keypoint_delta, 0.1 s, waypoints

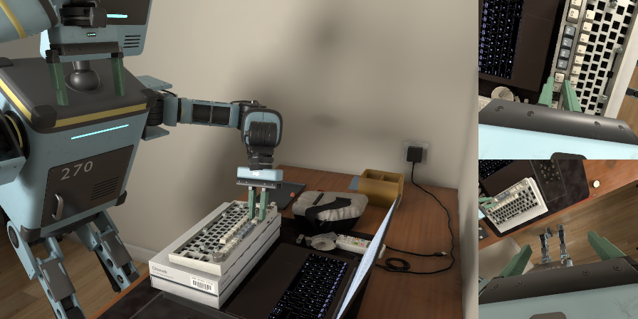R -281 103 737, 1 100 0, -61 0 -79, 110. L 35 451 914, -9 95 -30, -89 6 45, 19. Base. Camera 1319, -1 31 95, 100 2 0

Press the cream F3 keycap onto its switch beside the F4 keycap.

R501500500497500500497499500 L500499500500500500500500500 B500499500
